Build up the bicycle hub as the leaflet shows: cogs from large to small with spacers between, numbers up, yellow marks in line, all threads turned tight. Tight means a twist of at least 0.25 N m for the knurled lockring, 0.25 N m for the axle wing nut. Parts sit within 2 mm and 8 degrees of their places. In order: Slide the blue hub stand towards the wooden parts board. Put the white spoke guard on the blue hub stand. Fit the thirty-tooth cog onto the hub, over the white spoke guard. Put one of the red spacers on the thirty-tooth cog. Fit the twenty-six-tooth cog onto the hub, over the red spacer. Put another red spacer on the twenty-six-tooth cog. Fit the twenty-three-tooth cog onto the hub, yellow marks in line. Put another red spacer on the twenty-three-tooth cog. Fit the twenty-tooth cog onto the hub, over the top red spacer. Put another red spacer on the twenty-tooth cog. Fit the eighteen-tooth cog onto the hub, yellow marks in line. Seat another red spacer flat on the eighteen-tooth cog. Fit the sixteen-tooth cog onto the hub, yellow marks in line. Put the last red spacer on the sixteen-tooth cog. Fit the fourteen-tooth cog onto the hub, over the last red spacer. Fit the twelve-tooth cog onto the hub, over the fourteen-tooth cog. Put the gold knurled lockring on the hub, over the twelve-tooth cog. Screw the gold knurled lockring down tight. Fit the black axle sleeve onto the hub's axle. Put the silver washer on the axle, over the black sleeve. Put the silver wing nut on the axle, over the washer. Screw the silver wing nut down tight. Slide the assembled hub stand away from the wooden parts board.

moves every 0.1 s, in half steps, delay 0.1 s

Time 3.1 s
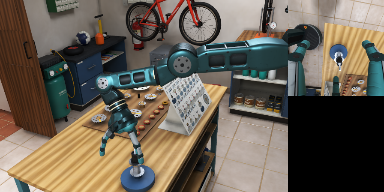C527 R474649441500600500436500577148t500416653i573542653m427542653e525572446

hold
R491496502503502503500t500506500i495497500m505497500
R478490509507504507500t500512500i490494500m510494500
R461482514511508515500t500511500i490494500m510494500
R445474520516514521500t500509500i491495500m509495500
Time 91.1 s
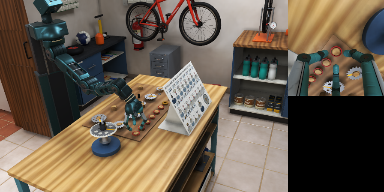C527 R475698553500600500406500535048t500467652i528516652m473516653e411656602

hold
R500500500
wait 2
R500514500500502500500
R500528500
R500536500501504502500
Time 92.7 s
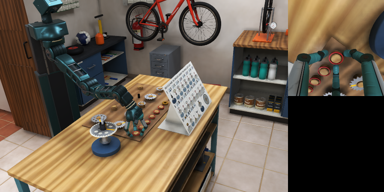C527 R475708553500600500407500537048t500467652i528516652m473516653e410659603

Rt500505500
R500500500500498500500t500505500i496498500m505497500
Rt500503498i498499498m505497498
Rt500505498i496498498m506496497
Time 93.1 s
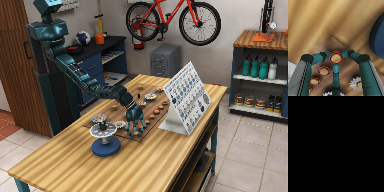C527 R475708553500600500406500535037t500474653i523513653m476514653e410659603

hold
Rt500503499m503498498
Rm503498499
hold
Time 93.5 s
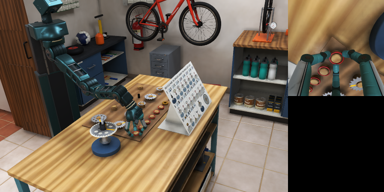C527 R475708553500600500406500535036t500475652i524514652m477513652e410659603

hold
hold
R500498500
R502496499
R502488499
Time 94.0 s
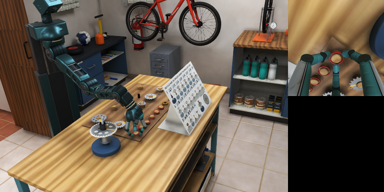C527 R475708553500600500406500535037t500475652i524514652m477513652e410659603

R500478500
R498458496
R495436489
R483422475500504500500
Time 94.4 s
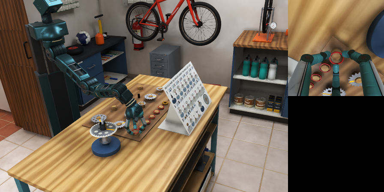C527 R475703553500600500406500535037t500475652i524514652m477513652e411657602

R473416460500508500500
R465416453500510500500
R463416454500508500500
R459416458500508500500
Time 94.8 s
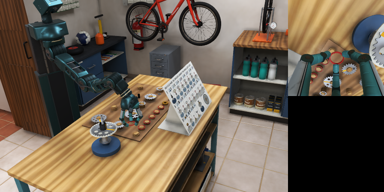C527 R470686545500600500408500540037t500475652i524514652m477513652e410649597

R452418459500510500500
R443426462500512500500i495497498m505498499
R432436463501512502500m505498499
R419452469501512502500
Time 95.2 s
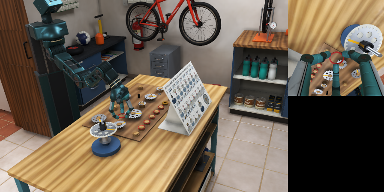C527 R462670537501600500411501545037t500475652i524514652m477513652e407641590

R411466476500514500500m505498498
R419482485500512500500
R436490492501510502500
R463498498
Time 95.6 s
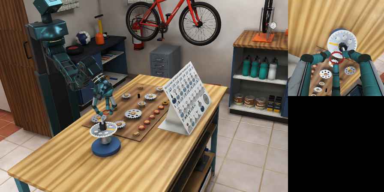C527 R442660531501600499416501555036t500475652i524514652m477513652e399643585

hold
hold
hold
R500522500
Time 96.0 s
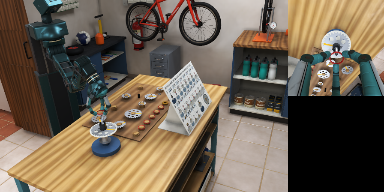C527 R437660531500600500417500556036t500475652i524514652m477513652e396644584

R500544500498500501500
R500554500
R502548499
R499542498
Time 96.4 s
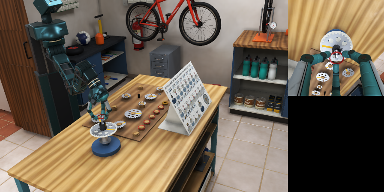C527 R437666531500600499417500556036t500475652i524514652m477513652e396649586

R498534501
R500520500
R500510500
hold
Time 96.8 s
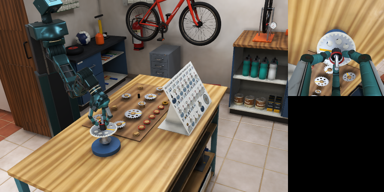C527 R437675530499600499417500556036t500475652i524514652m477513652e395654587

Rm505499499
hold
hold
hold
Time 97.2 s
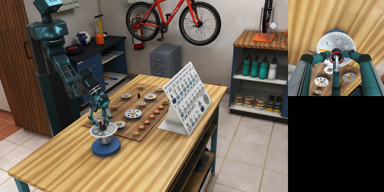C527 R437675530499600499417500556036t500475652i524514652m477513653e395654587

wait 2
R500502500
hold
R500504500
R500504500
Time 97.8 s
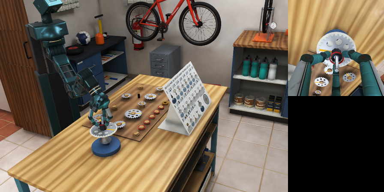C527 R437675530499600499417500556036t500475652i524514652m477513653e395654588

R500504500i495496498m505499498
hold
R500502500
Rm505499499
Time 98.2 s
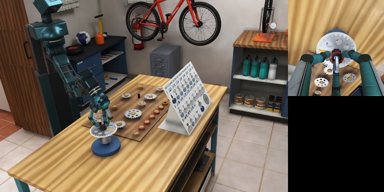C527 R437676530499600499417500556036t500475652i524514652m477513652e395655588

Rm505499499
Rm505499499
Ri495496498m505499499
R500506500m505499498
R500512500m505499498
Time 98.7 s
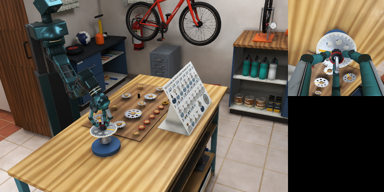C527 R437676530499600499417500556036t500475652i524514652m477513653e395655588

R500518500m505499498
R500520500m505499499
R500518500m505499499
R500514500m505499499
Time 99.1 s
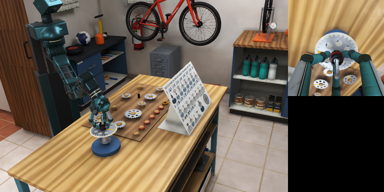C527 R437679530499600499417500556036t500475652i524514652m477513652e394657589

Rm505499499
Rm505499499
R500500500m505499498
Rm505499498
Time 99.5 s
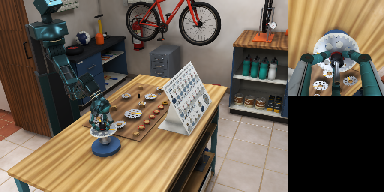C527 R437681530499600499417500556036t500475652i524514652m477513653e394658589

Rt500502499i496497498m504499498
Rt500501500i499499500m501500500
Rt500499500i501500500m499500500
R500500500500498500500t500499500i501501500m499501500
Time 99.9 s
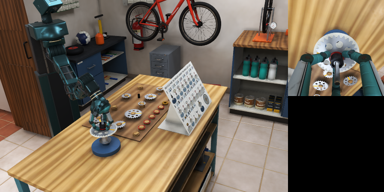C527 R437681530499600499417500556037t500474652i524514652m477513652e394658589

Rt500498500i502501500m498501500
Rt500497500i502501500m498501500
Rt500495500i504502500m496503500
Ri502501500
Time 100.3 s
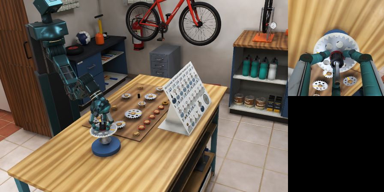C527 R437681530499600499417500556041t500472653i526515652m475514652e394658589

hold
hold
hold
R501480502t500497500i502501500m498501500
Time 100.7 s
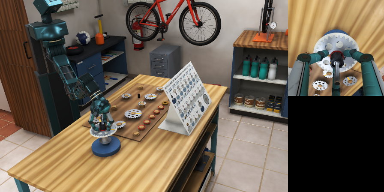C527 R437681530499600499417500556048t500468653i528516652m472516652e394658589

R501456502t500492500i507504500m493504500
R500432500t500486500i512507500m489506500
R501420502502498499500t500483500i515509500m486508500
R506420508502496499500t500482500i516509500m484509500
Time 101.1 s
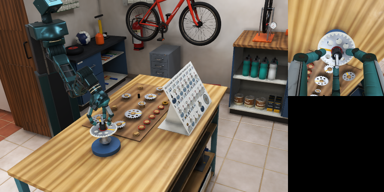C527 R437673531500600499417500556062t500460653i534519653m466520653e395653587

R513430516500494500500t500482500i516509500m484509500
R523456527500490500500t500484500i515508500m485509500
R530482536500486500500
R540500552500480500500
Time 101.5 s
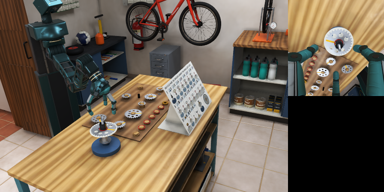C527 R441658535500600500414500550110t500436653i554531653m446531653e398644585

R548508563500474500500
R554518576501470502500
R554526585501468502500
R551536586502466499500
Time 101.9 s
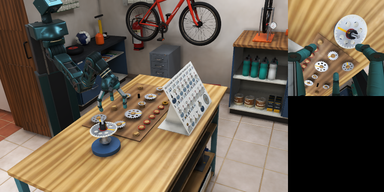C527 R451661549499600499405500532117t500433653i557533653m442533653e404648591

R543542586502468499500
R538548584502470499500
R535554583500470500500
R533558582500470500500
